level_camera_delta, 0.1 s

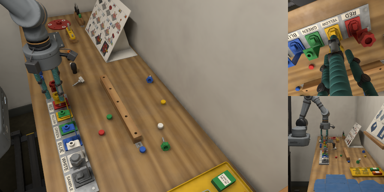R -299 538 566, 0 100 0, -77 0 64, 43. Base. Camera 672, 3 69 73, 100 -4 0

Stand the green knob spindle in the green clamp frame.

R500494500500498500500 B500500500
